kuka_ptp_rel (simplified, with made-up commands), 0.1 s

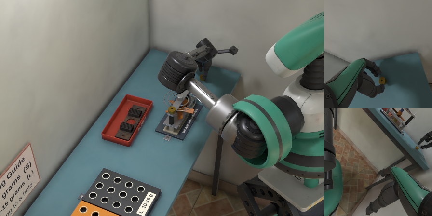R joints -41 43 3 136 43 -45 -24, 262 -200 693, 0 0 -100, 71 71 0, 96, tips 15 -12 123, 21 106 124, 4 106 125, -12 107 122, -28 104 102. L joints 110 12 -121 81 73 -37 54, 592 -63 840, 0 0 -100, -87 50 0, 29, tips 15 -25 124, 23 -69 125, 6 -69 125, -10 -40 66, -22 -39 59. Torso joints 214. Base. Camera -554 938 2123, 59 -41 -70, -57 -82 0

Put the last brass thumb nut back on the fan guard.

L: PTP_REL {A1 -0.48, A2 -0.11, A3 -0.07, A4 -0.43, A5 -0.26, A6 0.23, A7 -0.06}
L: GRIP(29.3)
